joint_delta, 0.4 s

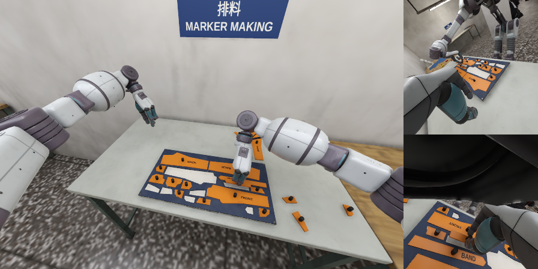R joints 96 33 -78 94 111 -104 -105, 589 -72 71, -7 2 -100, -98 18 7, 1, tips 21 42 154, 24 72 155, 9 56 81. L joints 103 46 -67 53 115 -107 -103, 786 424 174, -4 -6 -100, 43 90 -7, 13, tips 21 -35 154, 23 -81 155, 9 -54 92. Torso joints 437. Base. Camera 220 18 602, 76 15 -63, 20 -98 0

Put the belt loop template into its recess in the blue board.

R489488492486480497479499t501507499i501493498m500500500 L500500500500500500500500t500500500i500500500m499500500 B500500500
